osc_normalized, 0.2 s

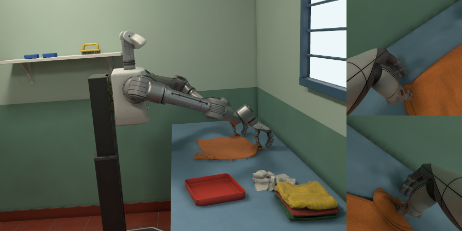R 799 19 832, -2 0 -100, 99 -17 -2, 26, tips 15 29 134, 25 72 136, 7 71 135, -12 73 131. L 750 299 832, -2 0 -100, -100 -2 2, 37, tips 14 -24 134, 25 -77 135, 6 -77 135, -11 -78 131. Base. Camera 42 -1830 1482, 12 97 -22, 99 -14 -7

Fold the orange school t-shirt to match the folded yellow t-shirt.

[0.005, -0.003, -0.062, -0.001, 0.003, -0.009, 0.49, 0.000, 0.000, 0.000, 0.000, 0.000, 0.000, 0.000, 0.000, 0.000, 0.000, 0.000, 0.000, -0.016, 0.000, -0.056, 0.006, 0.001, 0.010, 0.28, 0.000, 0.000, 0.000, 0.000, 0.000, 0.000, 0.000, 0.000, 0.000, 0.000, 0.000, 0.000, 0.000, 0.000, 0.000]
